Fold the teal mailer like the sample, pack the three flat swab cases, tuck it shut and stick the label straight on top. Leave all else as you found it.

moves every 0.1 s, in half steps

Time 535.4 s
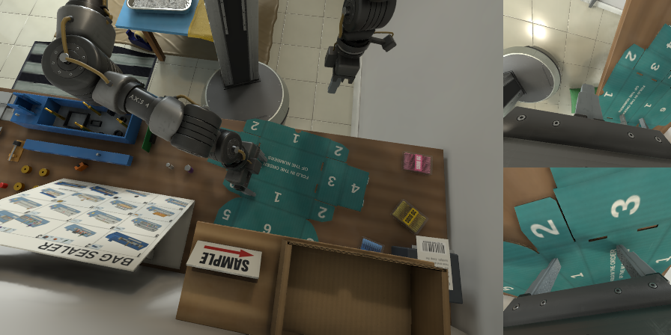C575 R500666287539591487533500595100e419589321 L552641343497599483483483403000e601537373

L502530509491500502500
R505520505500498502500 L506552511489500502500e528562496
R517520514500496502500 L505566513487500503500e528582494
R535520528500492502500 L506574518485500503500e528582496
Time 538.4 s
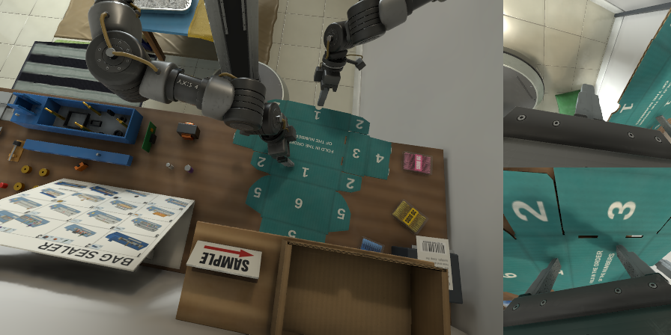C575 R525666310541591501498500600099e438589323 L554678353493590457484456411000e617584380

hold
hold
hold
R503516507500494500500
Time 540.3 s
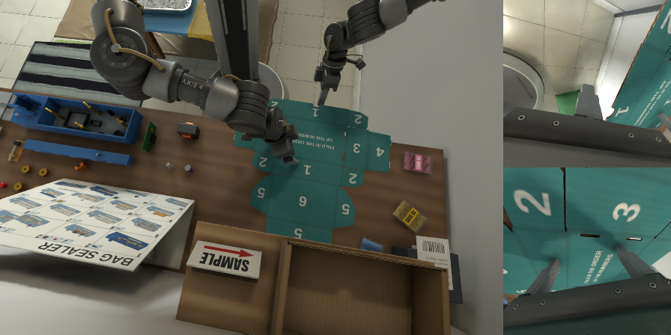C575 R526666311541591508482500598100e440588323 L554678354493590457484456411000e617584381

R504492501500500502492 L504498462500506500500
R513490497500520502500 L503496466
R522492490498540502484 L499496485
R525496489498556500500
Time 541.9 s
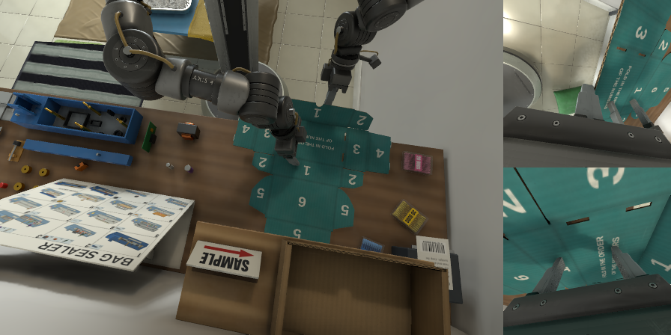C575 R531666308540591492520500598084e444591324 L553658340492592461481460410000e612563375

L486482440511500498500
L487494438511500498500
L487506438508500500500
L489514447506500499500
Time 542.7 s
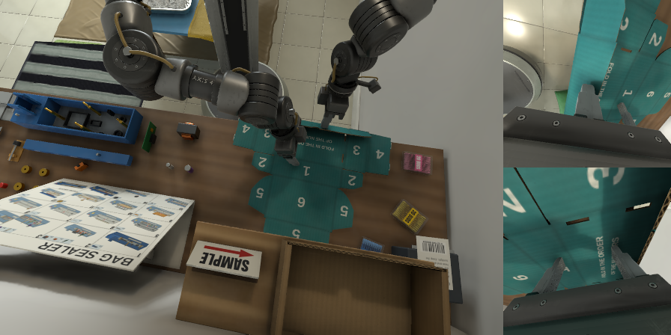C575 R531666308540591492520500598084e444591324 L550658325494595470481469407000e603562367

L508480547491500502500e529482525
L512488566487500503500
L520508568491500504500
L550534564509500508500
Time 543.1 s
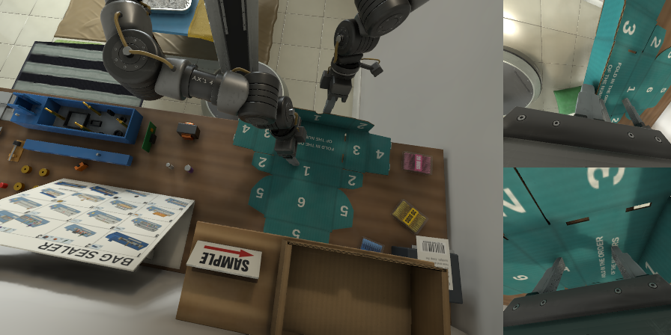C575 R531666308540591492520500598084e444590324 L552656335493593464481463409000e610561373

L582552554529502510500
L614556530540504513500e570524574
L623548508542506513500e546510553
L610534491542504513500
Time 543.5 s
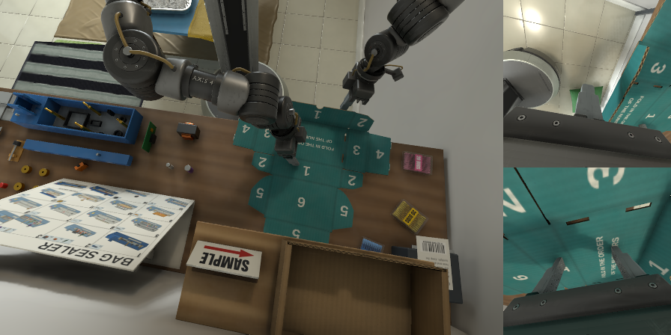C575 R531666308540591492520500598084e444591324 L571666342485598485481482403000e622566385

L589524486541504511500
L552512489527502508500
hold
hold
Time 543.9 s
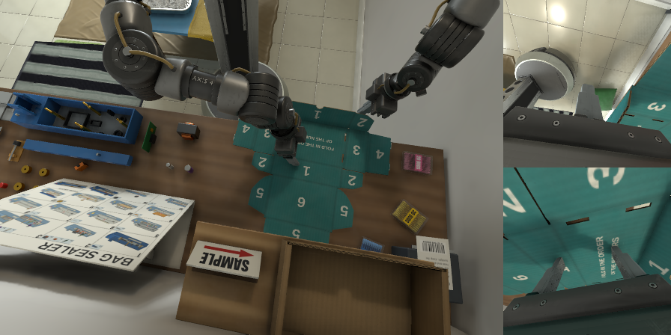C575 R531666308540591492520500598084e444590324 L583669340479598504480499402000e621566384

hold
hold
hold
hold
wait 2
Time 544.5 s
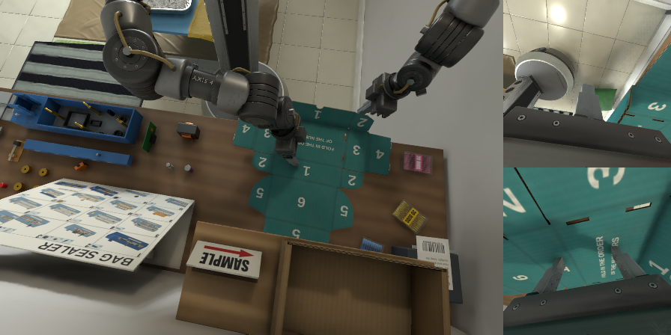C575 R531666308540591492520500598084e444590324 L583669340480598503480499402000e621566384

R500510502 L495494476502502500500
R498512502 L494488454
L491482439500504500500
L493482439
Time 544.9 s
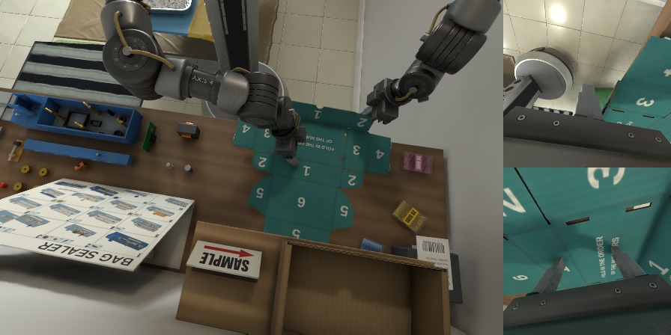C575 R531666308540591492520500598084e444590324 L582667335479598504479500402000e617566379

L492484441
L492484443
L478480448
L463474455
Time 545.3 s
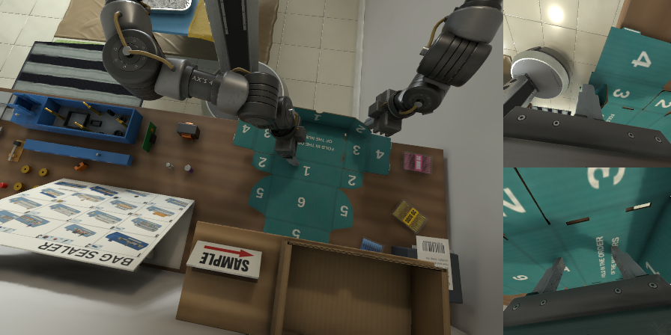C575 R531666308540591492520500598084e444590324 L580663323480598504478500402000e610565372

L447476468
L440484483
L440494502e479492485
L444502515
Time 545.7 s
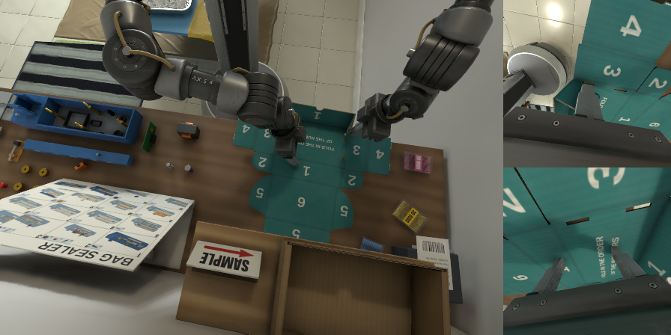C575 R531666308540591492520500598084e444590324 L569660319480598504478500402000e604563368

L456510523
L466514525
L480516526
L487514524
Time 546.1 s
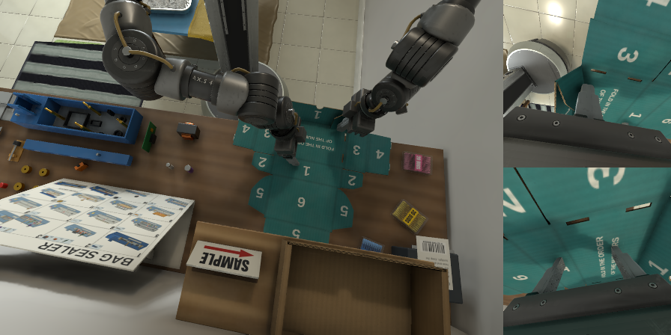C575 R531666308541591492520500598084e444590324 L563661323480598504478500402000e604564368

hold
L500502502
L510492484
R498510502 L523486468
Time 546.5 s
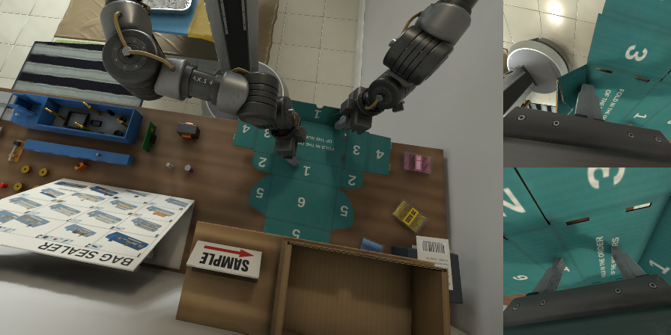C575 R531666308541591492520500598084e444590324 L562662325480598504478500402000e605564368

R501498506 L545484461
R505488513500500502500 L561488462498504500500
R510486539 L568488459486528499500
R511492562500502500500 L563484452470556498500
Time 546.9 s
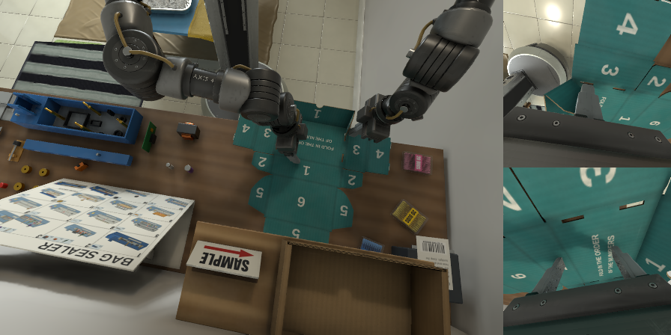C575 R532664311540591492521500598084e445590324 L572660317480598503472497404000e605563368

R508508557500502500500 L553482442460572496500
R505518534498502500500 L545484432458576495500
R502514511489502502500 L532492425458576495500e505510503
R500504502479500504500 L521496419458578497500e502528498
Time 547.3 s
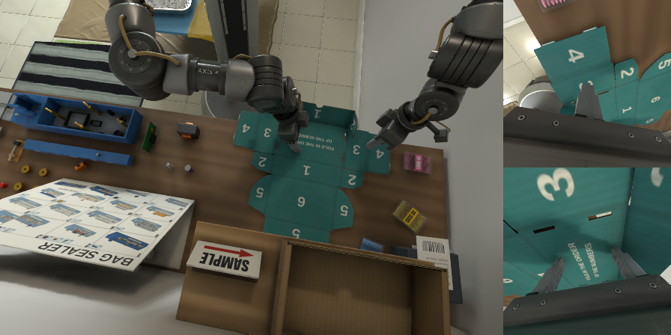C575 R533666319540591490522501598084e446592325 L580657307480597489435478427000e606561370

R500500502472500508500 L514502417458578497500e492530490
R500498502469500510500 L507506418458576497500e483530484
R500500502472500508500 L498518422458576497500e476542480
R500500500476498505500 L489528428458576497500e472556480
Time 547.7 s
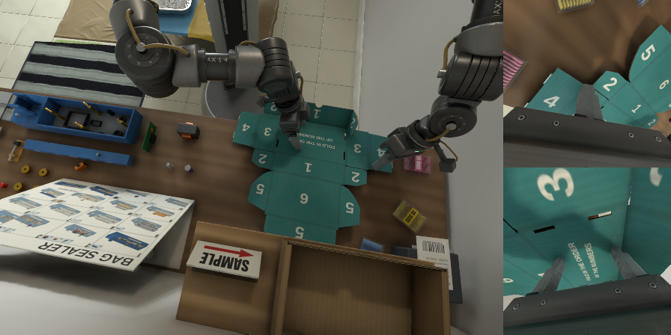C575 R533664320536589472522521595084e450590326 L583657289470592473408465483000e603567367

R500502500485498505500 L483534445458576497500e475556482
L483534464460572496500e482556490
L489522483472548498500
R498506498500500500500 L495510495486522499500
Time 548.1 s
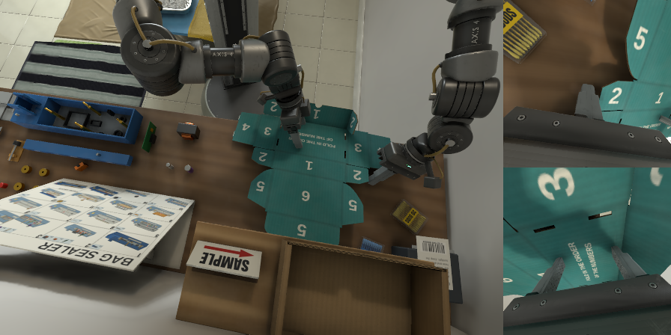C575 R533664320534588466521528594084e452590326 L580663282459586468410468530000e599577365

L498500498
hold
hold
L487500503
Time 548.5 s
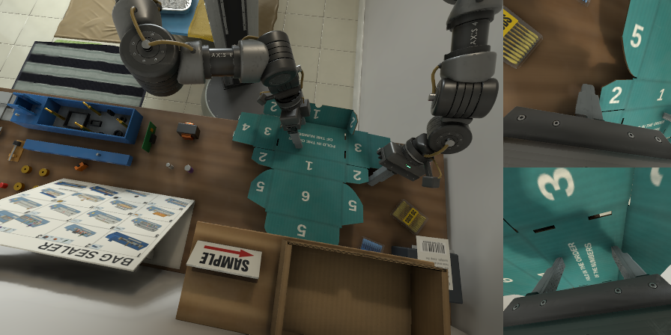C575 R533664320535588467521527594084e452590326 L580663281458584467412470536000e600578365

L476498507
R498506498504500501500 L476490509
R498508498508500500500 L484484507
R499510496517500497500 L483482504
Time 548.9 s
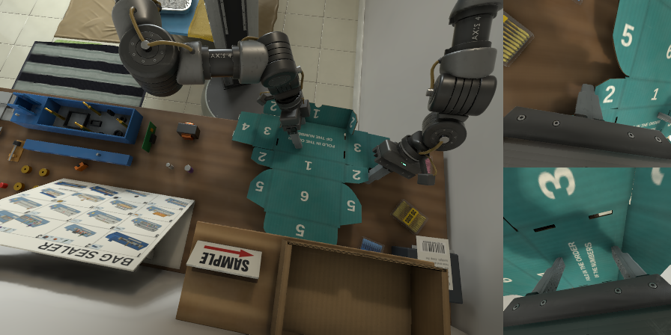C575 R533664320535589469521524595084e451590326 L577662283458584467411470535000e602575366

R499512494524500495500 L475482503
R499514494526500493500 L463484500
R499514494526500493500 L453484502
R499514494522500494500 L447488511
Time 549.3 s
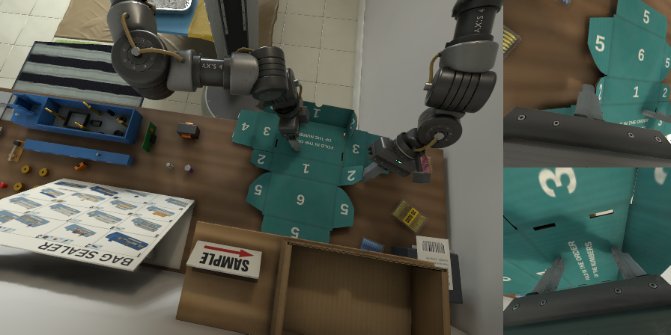C575 R533665320539591485521507597084e447592325 L570658283458584467411470535000e602572366

R499512496513500497500 L449492520
R499512496506502499500 L448500522
L449510518
L454526513
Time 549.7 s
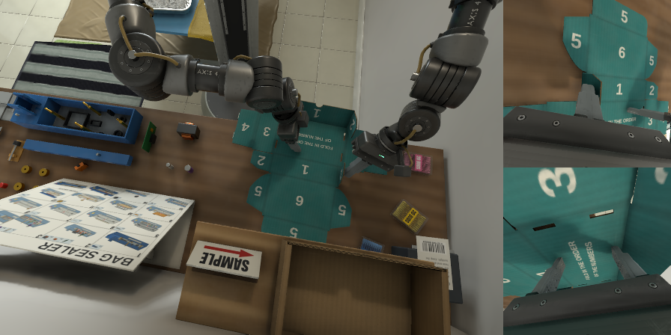C575 R533666319540591492522499598084e445593325 L561658287458584467411470535000e602571366

L457536509
L455534509
L451526508
L464514507
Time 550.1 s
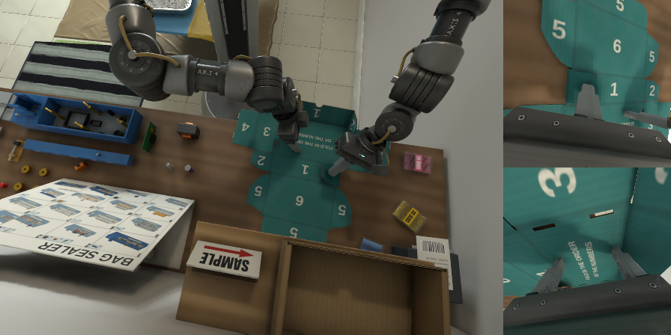C575 R533666319540591491522500598084e445593325 L552663289458584467412470536000e600574365

L489504502
L526484493
R498506498498498502485 L553466489502498500500
R494482501493488503500e495474493 L547452502506490501500
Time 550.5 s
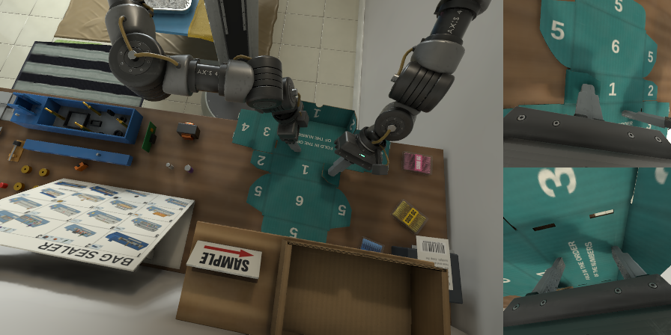C575 R533666319540591491522500598084e445593325 L552662289458584467412470535000e601573365

R485454505489474504470 L518448522512478503515
R479422514485466503500 L493448541522456501500
R471410529485464503475 L489452551533434501531e510452510
R468424553483464503500 L489472559541420501500e500466502
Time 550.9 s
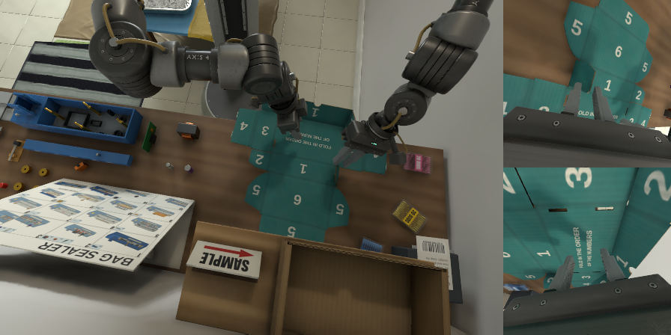C575 R530654322540591491502509600040e442583322 L556652295466588468406466507028e605565368

R466448574485464505484 L493492564543416501519e493478496
R466474593485464505500 L492508568542416503500e486490491
R467488597485464505484 L490516565542418503518e484496488
R468496602485464503500e514474501 L489524561542418503500e474512480
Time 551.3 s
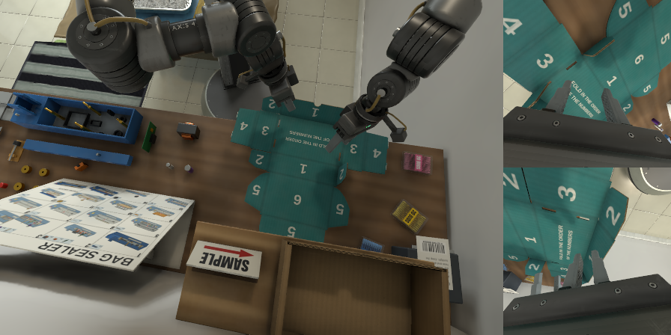C575 R523647338540591491478519596010e440577321 L554652307479595479420471448061e604562368

R466504601485464505490e528466504 L484536554545418501518
R467528587487464505500e526488503 L484552537545416501500
R470558565487464505500 L484558519541420501507
R475584531487464503500 L486554507531438500500
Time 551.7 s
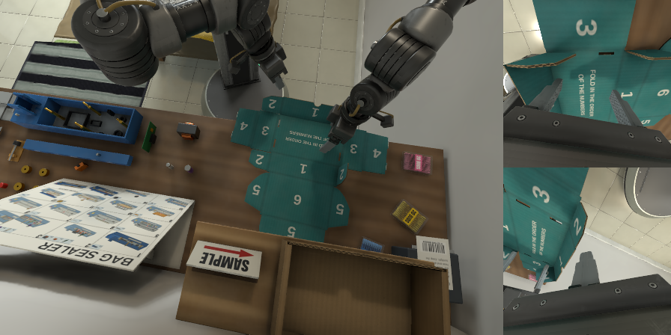C575 R517651355540591491456528585000e444575322 L552660315485599497461491408084e596569362

R480596506485464503500 L489542504520460500500
R485584493485464503500 L495534503510480500500
R491562494485466503500 L498526502
R497532497489478502500 L500516500
